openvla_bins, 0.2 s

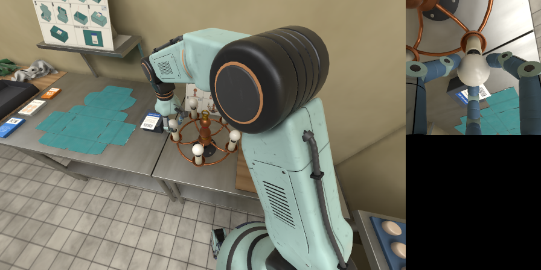R -129 -48 632, 0 59 81, -94 27 -19, 39, tips 0 -27 146, 24 14 146, -23 14 146. Base. Head -4 54. Camera 1547, 0 -59 -81

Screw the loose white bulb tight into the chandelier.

128 129 128 128 179 195 43 128 128 128 128 128 128 128 128 128 128 128 128 128 128
